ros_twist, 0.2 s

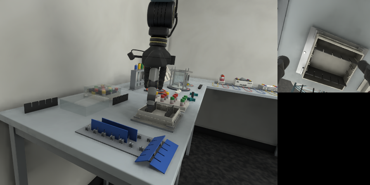R 542 85 95, 0 0 -100, 33 -94 0, 139, tips 0 -82 176, 30 124 158, 0 80 178, -30 124 158. Camera 352 608 235, 41 -88 -23, -89 -44 9

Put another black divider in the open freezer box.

twist: {linear: {x: 0.214, y: 0.098, z: 0.001}, angular: {x: 0.00, y: 0.01, z: 1.45}}
gripper: {position: 0.140}
thumb: {thumb_x: 0.000, thumb_y: 0.000, thumb_z: 0.000}
index: {index_x: 0.000, index_y: 0.000, index_z: 0.000}
middle: {middle_x: 0.000, middle_y: 0.000, middle_z: 0.000}
ring: {ring_x: 0.000, ring_y: 0.000, ring_z: 0.000}
